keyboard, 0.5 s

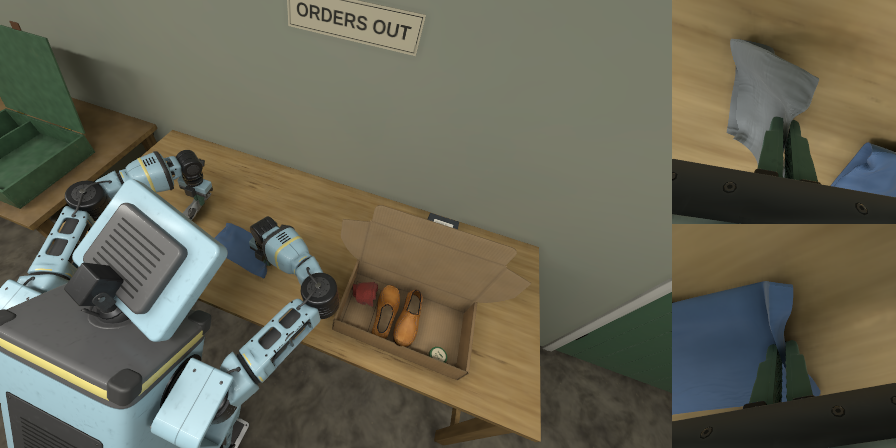R -189 1057 620, -6 100 4, 87 7 -49, 6. L -479 1000 850, -9 100 2, 95 10 -31, 4. Base. Camera 1071, 5 79 61, 100 -6 0

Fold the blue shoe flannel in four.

R> a12 r39 w6 k1 l1 x1 L> a28 r29 w9 x1
